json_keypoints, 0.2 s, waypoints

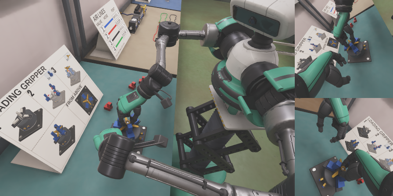R 485 172 125, 2 3 -100, 94 35 3, 6, tips 17 32 125, 16 62 126, 6 44 66, -10 42 59, -21 40 54. L 510 308 146, 0 2 -100, -33 94 1, 41, tips 15 -19 124, 24 -75 125, 6 -75 125, -10 -40 66, -21 -39 60. Base. Camera 461 548 634, -7 -71 -70, -99 0 10
{"right": {"points": [482.4, 169.0, 244.6, 472.6, 167.6, 124.3, 496.9, 176.6, 125.0], "thumb": [16.5, 31.6, 124.9], "index": [15.7, 61.5, 126.4], "middle": [6.2, 43.6, 66.2], "ring": [-9.6, 41.7, 59.2], "little": [-21.5, 40.2, 53.6]}, "left": {"points": [509.5, 306.2, 266.1, 499.8, 337.0, 146.5, 520.3, 279.2, 145.6], "thumb": [15.0, -18.8, 124.0], "index": [23.7, -75.1, 125.2], "middle": [6.1, -75.0, 124.8], "ring": [-9.8, -40.1, 65.9], "little": [-21.4, -38.8, 59.7]}, "base": [0.0, 0.0, 0.000]}

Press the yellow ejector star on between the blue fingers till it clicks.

{"right": {"points": [481.3, 169.3, 247.3, 474.5, 169.0, 127.1, 493.3, 176.0, 127.6], "thumb": [17.4, 39.5, 122.9], "index": [16.8, 52.9, 124.0], "middle": [6.1, 43.6, 66.0], "ring": [-9.7, 41.9, 59.2], "little": [-21.1, 39.7, 54.2]}, "left": {"points": [509.3, 306.0, 266.6, 499.6, 336.8, 147.0, 520.1, 279.1, 146.2], "thumb": [14.5, -19.0, 124.0], "index": [23.6, -75.3, 125.0], "middle": [6.1, -75.0, 124.7], "ring": [-9.8, -40.0, 65.9], "little": [-21.1, -38.9, 59.1]}}
